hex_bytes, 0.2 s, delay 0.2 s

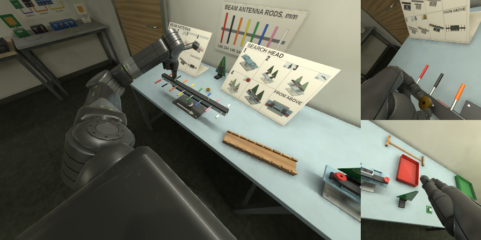R 545 219 -208, -1 99 -10, 93 5 38, 30, tips 56 104 75, 27 143 97, 4 153 102, -18 144 97, -40 123 85. L -46 374 619, 0 100 0, 26 0 -96, 11, tips 16 -28 124, 15 -63 125, 6 -45 62, -10 -43 56, -22 -42 51. Base. Head 45 50. Camera 542, -2 79 62, 100 3 0

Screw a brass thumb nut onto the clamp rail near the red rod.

800800800800800800B16800800800800800800800800800800800800800800800800803842800800800FFF800800800800800800800800800800800800800800800800800800800800
